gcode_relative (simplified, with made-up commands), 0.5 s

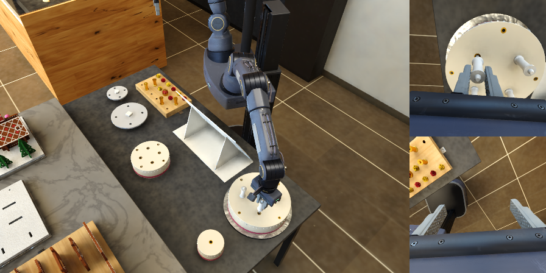R 375 -421 394, 0 0 -100, 0 -100 0, 110. L 141 789 165, 0 -1 -100, 41 -91 1, 22. Base. Camera 499 1327 1235, -15 -65 -75, -97 23 0

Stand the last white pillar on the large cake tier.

T2 G91 G1 X-0.3 Y-0.3 Z-1.4 A0.0 B0.0 C0.0 S0.4
